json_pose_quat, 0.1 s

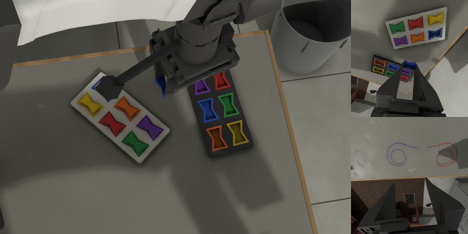R 399 -297 127, 6 -4 -100, 4 100 -4, 75. L 380 313 74, -1 -1 -100, -11 99 -1, 29. Camera 273 48 789, 14 28 -95, 94 -34 4
{"right": {"position": [0.399, -0.297, 0.127], "rotation": [0.030, 0.021, 0.999, -0.018], "gripper": 0.075}, "left": {"position": [0.380, 0.313, 0.074], "rotation": [0.003, 0.057, -0.998, 0.006], "gripper": 0.029}}

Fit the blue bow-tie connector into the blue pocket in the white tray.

{"left": {"position": [0.339, 0.337, 0.075], "rotation": [0.009, 0.127, -0.992, 0.007], "gripper": 0.019}}
